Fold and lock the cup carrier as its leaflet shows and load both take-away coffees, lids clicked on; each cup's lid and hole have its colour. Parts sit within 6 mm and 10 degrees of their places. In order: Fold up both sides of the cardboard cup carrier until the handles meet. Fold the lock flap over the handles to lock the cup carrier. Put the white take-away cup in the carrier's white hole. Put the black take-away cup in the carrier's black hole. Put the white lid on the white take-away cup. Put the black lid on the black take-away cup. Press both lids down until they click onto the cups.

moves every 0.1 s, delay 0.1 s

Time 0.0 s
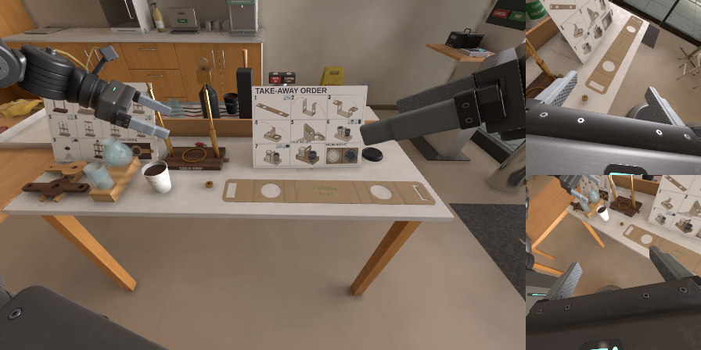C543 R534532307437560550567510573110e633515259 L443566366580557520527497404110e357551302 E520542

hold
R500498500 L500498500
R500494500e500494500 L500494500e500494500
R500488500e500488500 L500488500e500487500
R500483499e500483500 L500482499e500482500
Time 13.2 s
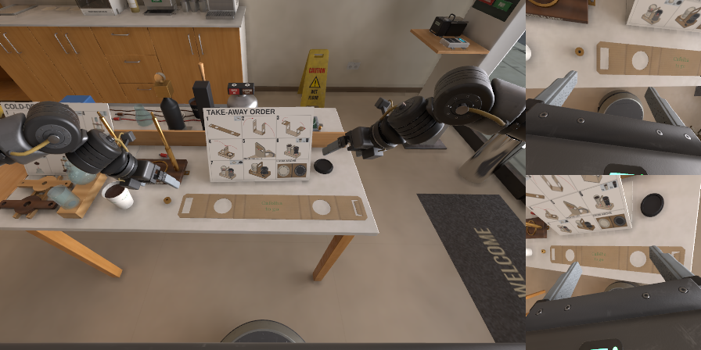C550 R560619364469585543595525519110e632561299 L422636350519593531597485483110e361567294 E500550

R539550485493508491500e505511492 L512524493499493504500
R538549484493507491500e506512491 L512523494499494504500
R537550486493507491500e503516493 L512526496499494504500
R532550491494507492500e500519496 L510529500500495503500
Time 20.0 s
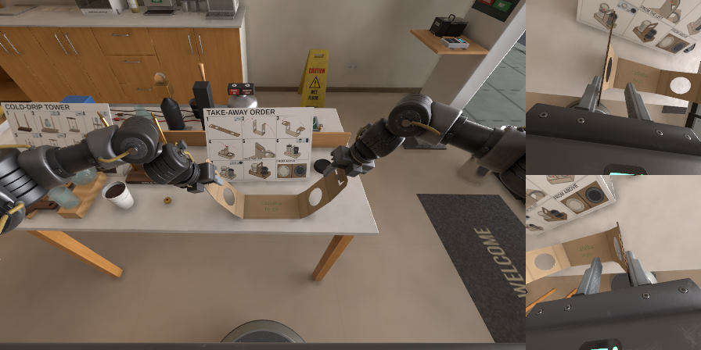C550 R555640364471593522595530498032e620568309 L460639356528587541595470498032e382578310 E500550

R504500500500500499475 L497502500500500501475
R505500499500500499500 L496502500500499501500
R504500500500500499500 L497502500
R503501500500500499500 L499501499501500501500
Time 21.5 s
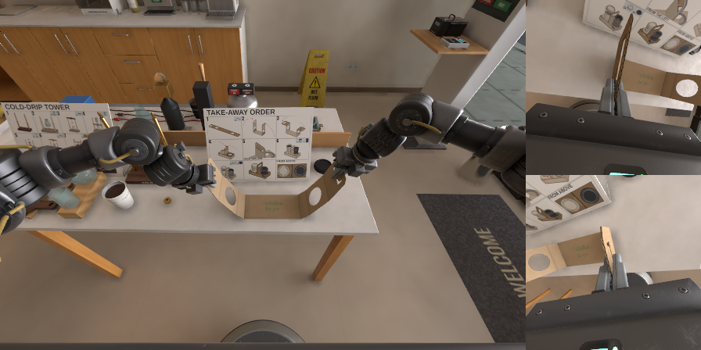C550 R558640364473594522596528499001e621568309 L458641355526587542596472499001e382578310 E500550

hold
R485496500499500502500 L517495500501500497500
R469493500499499505500 L533492501501499495500
R461497499499499508500 L541495501501499493500
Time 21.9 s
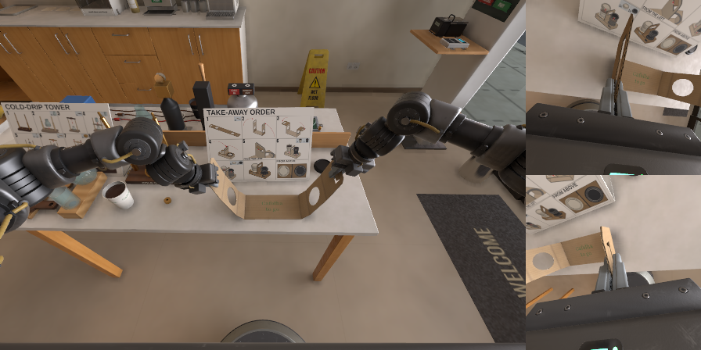C550 R553638364471593522595530500001e620568310 L463639355528587542595470500001e383578311 E500550

R459504499499499510500 L543502502501499491500e520511508
R457511500499499511500 L544510502501499489500
R456516499499499511500e485519505 L543515502501500488500
R460521499499499509500 L539521501501500490500
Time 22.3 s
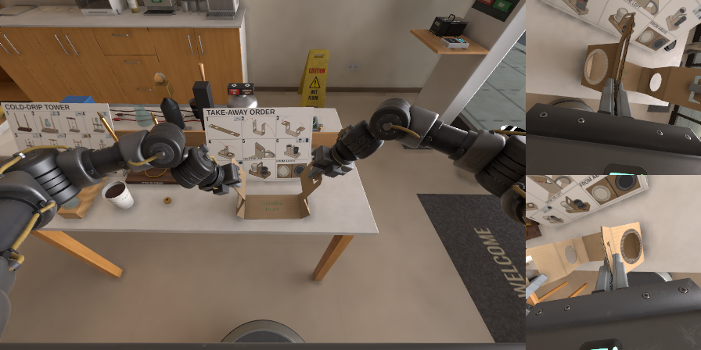C550 R534641364457588522590544500001e612574313 L483642356540582542590456500001e394585314 E500550

R462526498499499507500 L536524501501500493500
R467531498 L532529501
R472535498499499502500 L528533501501499498500
R479538498 L522537501
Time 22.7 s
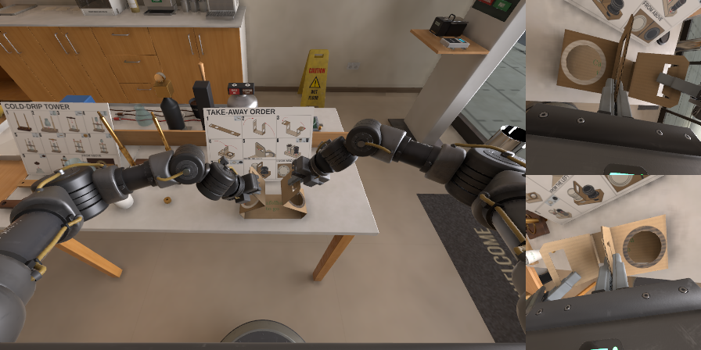C550 R520653364451585521587550500001e603584315 L497654356545579542587450500001e404596313 E500550

R484537498 L514534501
R494516498 L499506500
R503491498 L486474500501500500510
R509478498 L478462500502499500505
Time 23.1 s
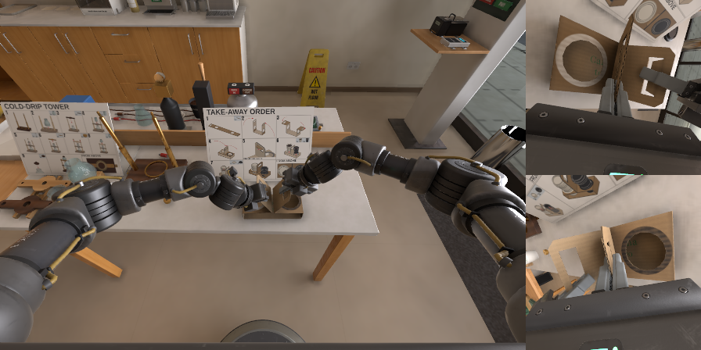C550 R516661364451584521587550501001e599589314 L499659355545579542587450501001e406601311 E500550

R509480497 L479470498504498500510
R507489499 L493491496509495500500
R502496501 L508510493514493500522e501522487
L514515493513494501500
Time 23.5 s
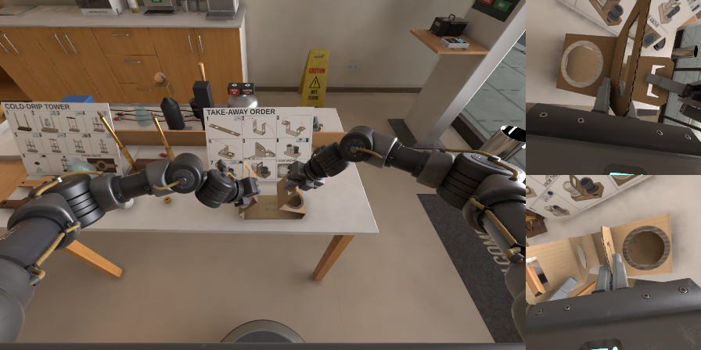C550 R519654364451585521587550501001e603585315 L495652354542573554587450500025e400600309 E500550

L514509495511498501513
L514504497510500501500
L511503498509501502514
L509501498506504503500
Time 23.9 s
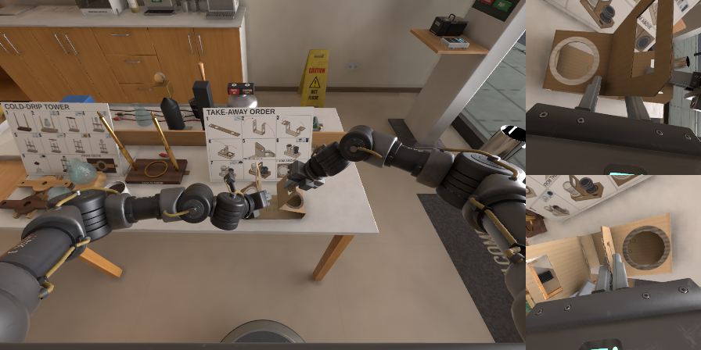C550 R519654364451585520587550501001e603585315 L500655353540565565588453494052e403605307 E500550

L509500497504506504513
L509498496502508505500
L508498496501509506514
L508497497501509505500
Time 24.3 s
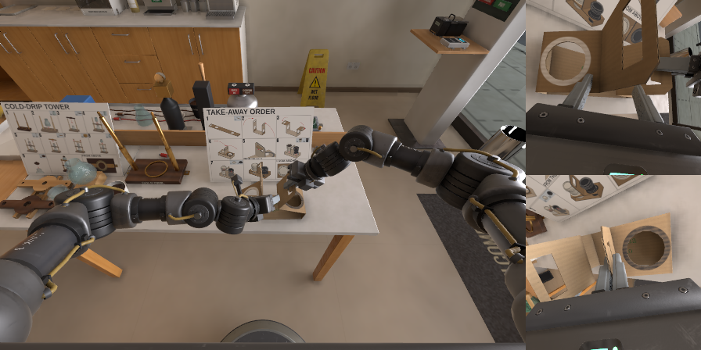C550 R519654364451585520587550501001e603585315 L504654351542565563590460482078e406603310 E500550

L508499496501509506513
L509500496502508508500
L509501497503506510514
L509504496504504513500
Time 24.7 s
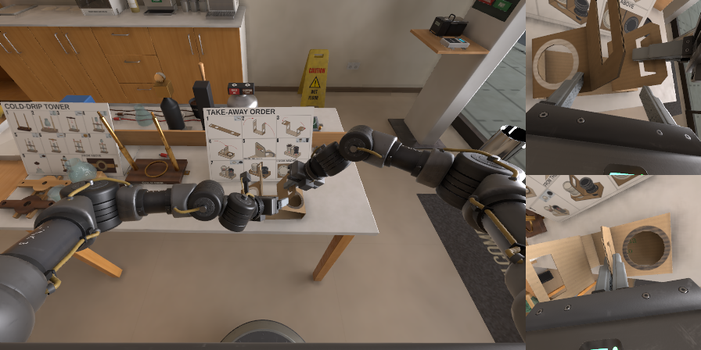C550 R519654364451585520587550501001e603585315 L508654350541568560591471471105e411601313 E500550

L509505496504502515505
L508504499504497515500
L505504503503492512500
L504504505502487510500
